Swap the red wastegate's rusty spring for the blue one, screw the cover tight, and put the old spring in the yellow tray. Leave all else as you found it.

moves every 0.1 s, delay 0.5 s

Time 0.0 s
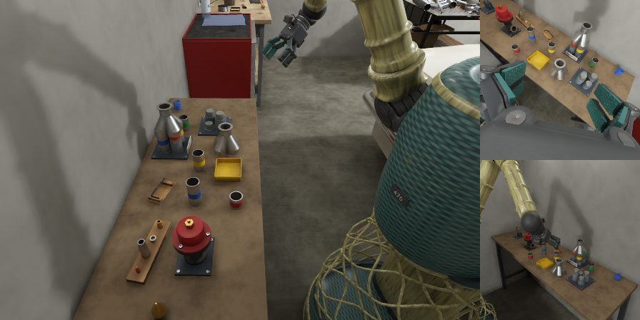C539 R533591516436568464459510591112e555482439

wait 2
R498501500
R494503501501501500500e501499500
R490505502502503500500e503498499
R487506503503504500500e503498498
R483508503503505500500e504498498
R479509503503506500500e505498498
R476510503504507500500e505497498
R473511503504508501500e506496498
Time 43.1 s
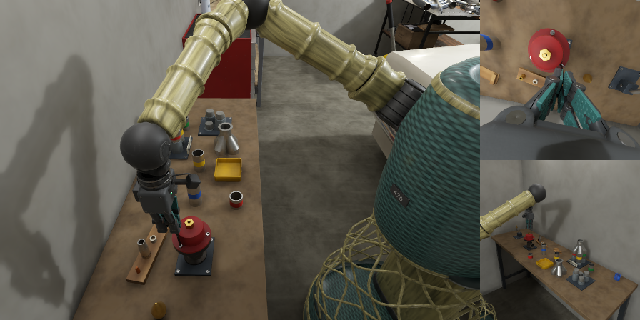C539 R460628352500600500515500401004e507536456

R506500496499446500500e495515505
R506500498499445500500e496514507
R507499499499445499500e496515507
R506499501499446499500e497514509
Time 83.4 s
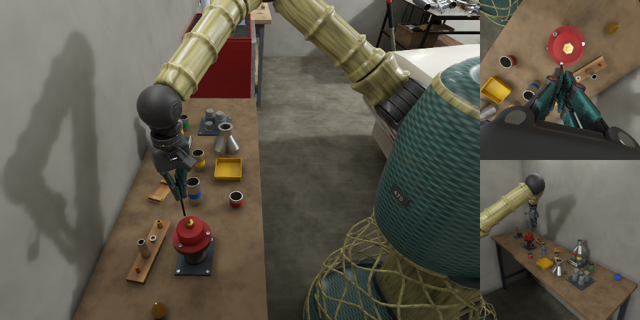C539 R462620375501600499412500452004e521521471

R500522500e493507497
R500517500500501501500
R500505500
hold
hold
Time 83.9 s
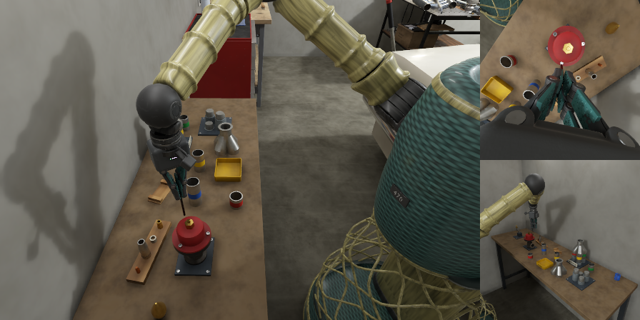C539 R462620375501600499412500452004e520521470

hold
hold
R500501500
R500502500500500499500
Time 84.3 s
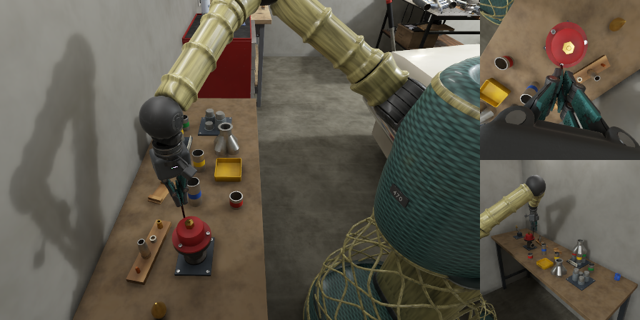C539 R462626375500600500411500454004e519522470

R500504500
R500506500
hold
hold
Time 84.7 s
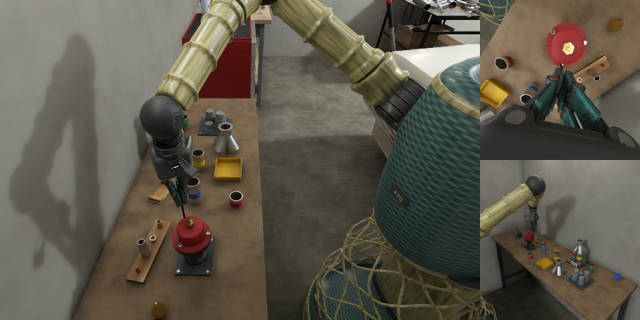C539 R462626375500600500411500454004e519522470

R501500499500500500500
hold
R501500500500498500500
R499500499500487500500e496508504
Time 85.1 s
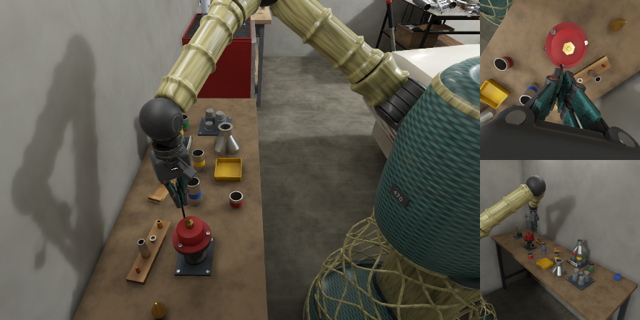C539 R462628375501600499411500454004e518523469

R498500497500473499500
R496501496500459499500e491518506
R497500494500449500500e490520507
R498500493500446500500e490521507
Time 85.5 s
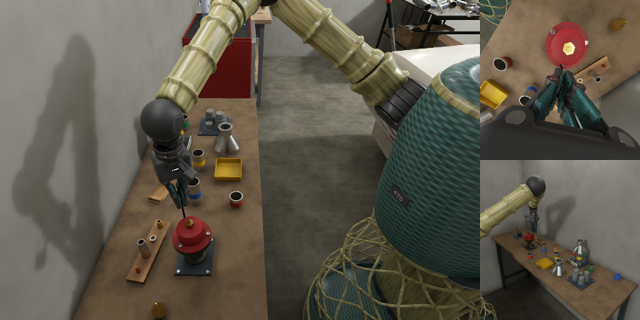C539 R462628375500600499412500453004e519523469

R498500493499447500500e490520506
R500500493499447499500e492519506
R501500493499447500500e492518505
R502500493499448500500e493517505
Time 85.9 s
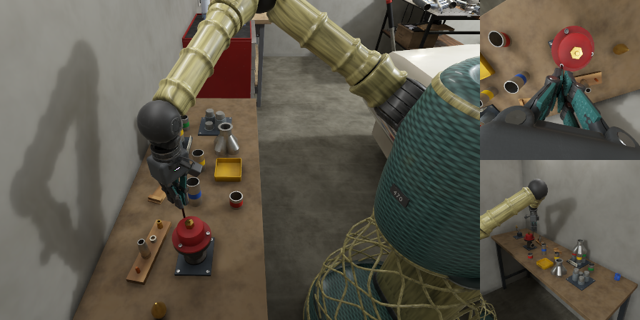C539 R461628373500600501452500413004e515530471

R503500494499447500500e494516504
R504500495499447500500e495515505
R506500495499447500500e495515505
R506500496499447500500e496514506
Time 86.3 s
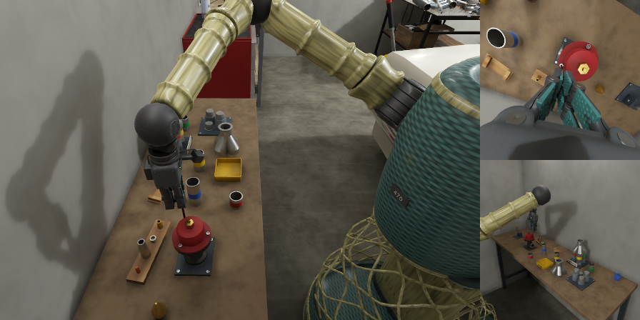C539 R460628370500600500529501404004e511538473

R506500498499447500500e497514507
R507500499499447500500e497514508
R507500500499447499500e497515508
R506500501499447499500e498513508
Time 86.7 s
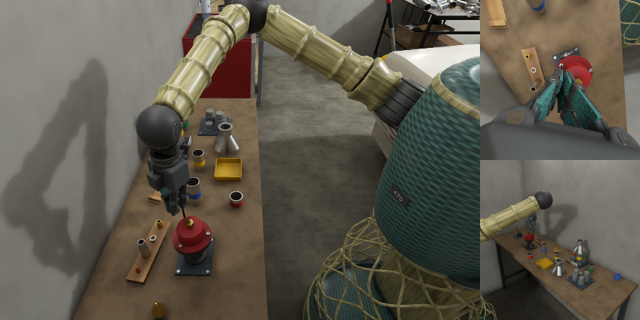C539 R462628369500600501589500454004e509544475

R505500502499447499500e499513509
R505500504499447499500e499514509
R504500505499448500500e500513510
R503500505499449500500e500511509
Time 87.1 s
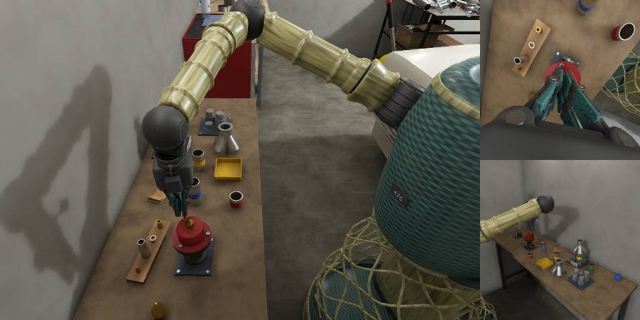C539 R465628368500600501595500532004e508549478

R502500505500450499500e500511509
R500500505500450499500e499512506
R499500505500450500500e500511507
R499500504500457500500e500508505
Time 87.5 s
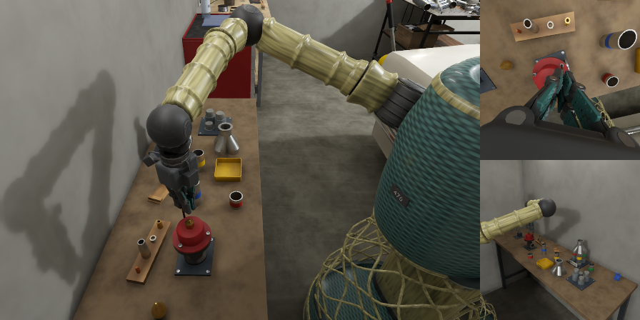C539 R467628370500600500543500590004e507555482

R499499503500467500500e500506504
R499496501500481500500
R500492500499494501500
R501493498499510501500
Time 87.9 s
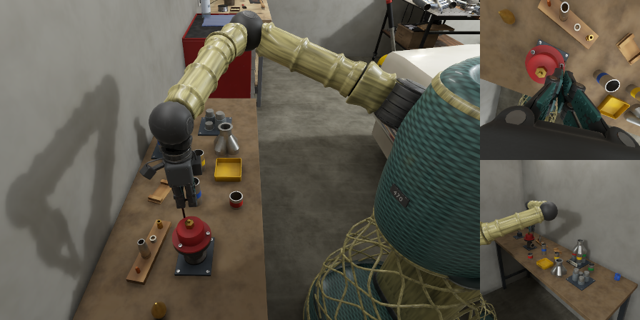C539 R467628373500600500470500595004e507559485

R502497497500523500500
R502500495500536500500e500494496
R502500494500546500500e500493495
R501500494500550500500e500491494
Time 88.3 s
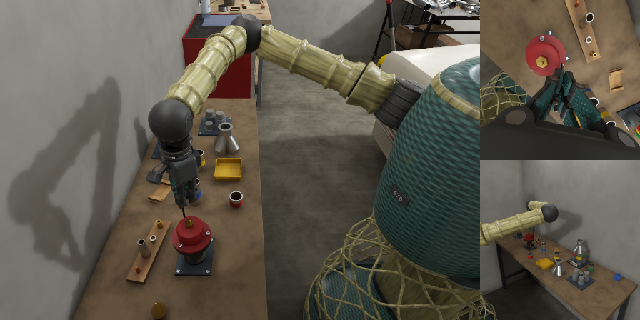C539 R467626374500600500441500581004e508560486

R499499494500551501500e500489492
R498500493500551501500e500488491
R498500494500551500500e500488491
R497500495500552500500e500489491
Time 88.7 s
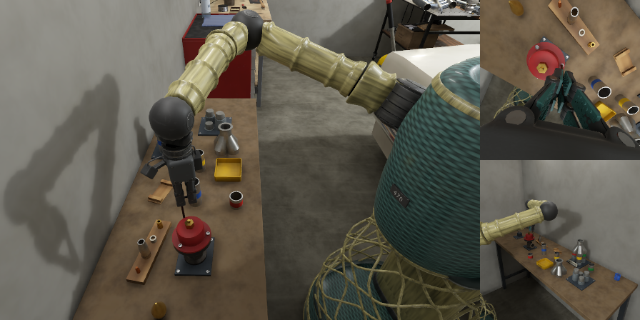C539 R467626372500600500488500599004e508557484

R495500496500553500500e501489491
R495500496500554500500e501489491
R494499498500554500500e502488492
R494499499500554501500e503486493
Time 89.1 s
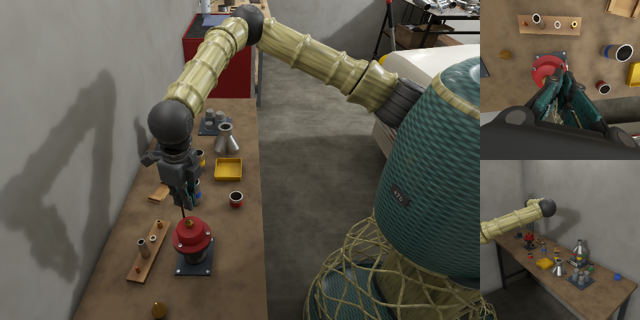C539 R467626369499600500561500580004e508552480

R494500500500553501500e503487494
R494499502500553501500e504487495
R494499503500554500500e505486496
R496500504500554500500e505486496
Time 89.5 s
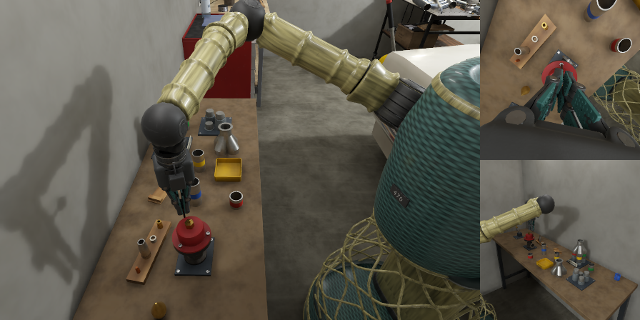C539 R464626368500600501599500511004e508547477

R496500505500554500500e506486497
R498500506500554500500e507485498
R499499506500554501500e508484498
R500499506500554501500e508483497
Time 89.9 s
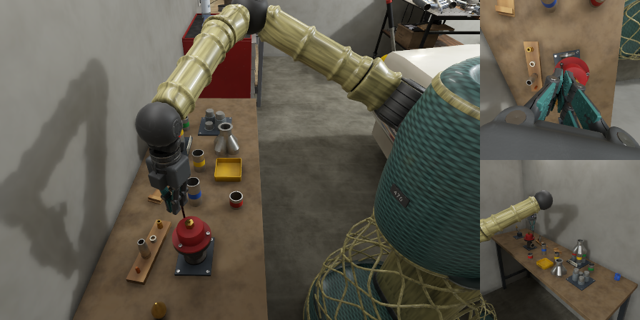C539 R461626369500600501577500436004e510541474

R502500506500553500500e509482497
R503499506500553500500e510481496
R504500506500554500500e510480494
R505499505500554500500e511479492
